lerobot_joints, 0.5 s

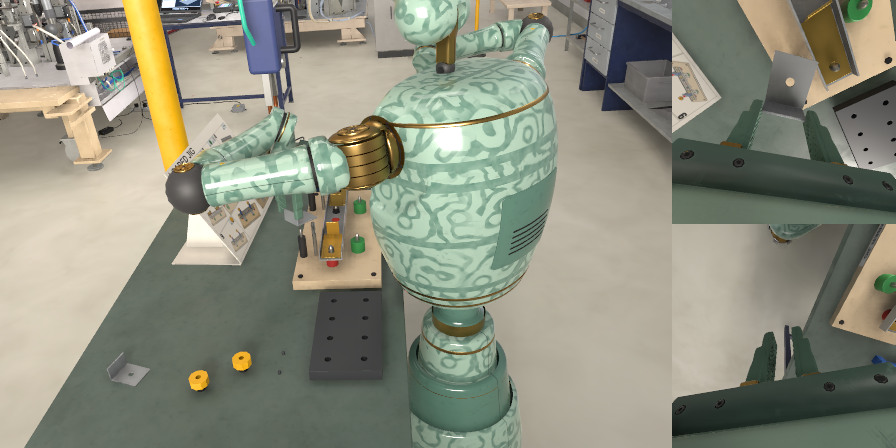R joints 123 69 -115 134 -114 101 -134, 338 -281 1079, 0 0 -100, 25 97 0, 20. L joints 85 56 -83 134 -133 114 -48, 340 212 1034, 0 0 -100, -100 -4 0, 49. Torso joints 382. Base. Camera -673 888 1693, 67 -54 -50, -66 -75 -8
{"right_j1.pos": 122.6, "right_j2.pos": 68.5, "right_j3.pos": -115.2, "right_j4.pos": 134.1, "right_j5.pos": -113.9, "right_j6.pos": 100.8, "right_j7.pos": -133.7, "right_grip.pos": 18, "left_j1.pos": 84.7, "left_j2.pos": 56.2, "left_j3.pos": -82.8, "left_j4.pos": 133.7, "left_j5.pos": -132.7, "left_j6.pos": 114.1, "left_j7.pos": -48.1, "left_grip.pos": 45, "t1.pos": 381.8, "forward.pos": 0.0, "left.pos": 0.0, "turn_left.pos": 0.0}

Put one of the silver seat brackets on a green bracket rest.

{"right_j1.pos": 122.6, "right_j2.pos": 68.6, "right_j3.pos": -115.2, "right_j4.pos": 134.1, "right_j5.pos": -113.9, "right_j6.pos": 100.8, "right_j7.pos": -133.8, "right_grip.pos": 18, "left_j1.pos": 88.0, "left_j2.pos": 31.6, "left_j3.pos": -87.2, "left_j4.pos": 117.5, "left_j5.pos": -132.2, "left_j6.pos": 112.0, "left_j7.pos": -59.5, "left_grip.pos": 36, "t1.pos": 381.8, "forward.pos": -0.1, "left.pos": 0.3, "turn_left.pos": 0.0}
